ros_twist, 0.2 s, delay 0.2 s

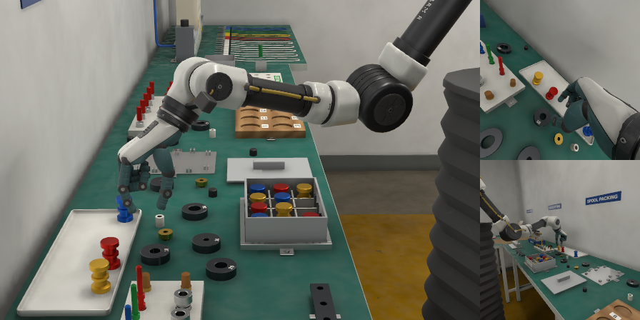R 579 -293 97, 3 16 -99, 100 -6 2, 19, tips 14 23 124, 15 71 125, 6 44 73, -10 40 66, -22 39 59. Base. Camera 828 706 551, -36 -87 -35, -92 39 0

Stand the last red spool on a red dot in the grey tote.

twist: {linear: {x: 0.075, y: 0.017, z: -0.034}, angular: {x: 0.05, y: 0.02, z: 0.18}}
gripper: {position: 0.019}
thumb: {thumb_x: 0.000, thumb_y: 0.000, thumb_z: 0.000}
index: {index_x: 0.000, index_y: 0.000, index_z: 0.000}
middle: {middle_x: 0.000, middle_y: 0.000, middle_z: 0.000}
ring: {ring_x: 0.000, ring_y: 0.000, ring_z: 0.000}
little: {little_x: 0.000, little_y: 0.000, little_z: 0.000}
cmd_vel: {linear: {x: 0.000, y: 0.000}, angular: {z: 0.00}}
